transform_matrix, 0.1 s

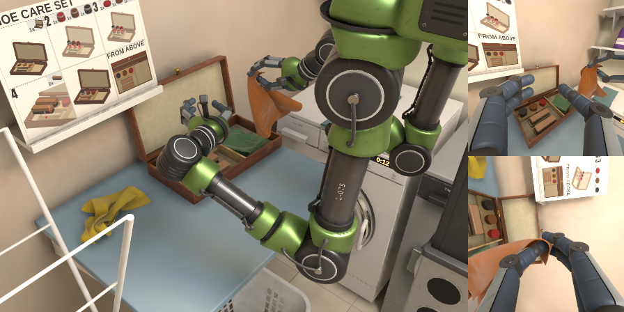R 521 -80 1275, 96 21 -20, 21 -1 98, 0, tips 0 -3 145, 12 2 147, -12 5 146. L 510 132 1270, 76 -65 -5, -65 -76 0, 37, tips 0 28 145, 12 -26 147, -12 -27 147. Base. Camera -179 808 1815, 53 -61 -59, -75 -66 -1
right matrix: -0.200 0.206 0.958 0.521 0.979 -0.007 0.206 -0.080 0.049 0.978 -0.201 1.275; gripper: 0.000; thumb: 0.000 -0.003 0.145; index: 0.012 0.002 0.147; middle: -0.012 0.005 0.146
left matrix: 0.039 -0.653 0.756 0.510 -0.029 -0.757 -0.653 0.132 0.999 0.004 -0.048 1.270; gripper: 0.037; thumb: 0.000 0.028 0.145; index: 0.012 -0.026 0.147; middle: -0.012 -0.027 0.147
base: 0.000 0.000 0.000

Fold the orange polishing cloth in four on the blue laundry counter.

right matrix: -0.200 0.206 0.958 0.521 0.979 -0.006 0.205 -0.080 0.048 0.978 -0.201 1.275; thumb: 0.000 0.026 0.124; index: 0.012 -0.024 0.131; middle: -0.012 -0.018 0.133
left matrix: 0.039 -0.653 0.756 0.509 -0.028 -0.757 -0.653 0.133 0.999 0.004 -0.048 1.270; middle: -0.012 -0.026 0.147
